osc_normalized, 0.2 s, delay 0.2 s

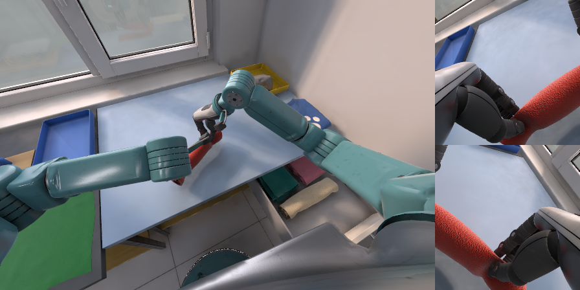R 541 -108 777, -11 1 -99, 80 59 -8, 8, tips 18 26 126, 24 49 125, 5 49 126. L 455 17 776, 2 -18 -98, -82 -56 9, 6, tips 14 -27 125, 20 -48 125, 5 -48 126. Base. Head -20 54. Camera 202 -25 1205, 55 -20 -81, -34 -94 0

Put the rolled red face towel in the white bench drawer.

[0.000, 0.000, 0.000, 0.000, 0.000, 0.000, 1.00, 0.000, 0.000, 0.000, 0.000, 0.000, 0.000, 0.000, 0.000, 0.000, 0.000, 0.000, 0.000, 0.000, 0.000, 0.000, 1.00, 0.000, 0.000, 0.000, 0.000, 0.000, 0.000, 0.000, 0.000, 0.000, 0.000, 0.000, -0.158, 0.000, 0.000]
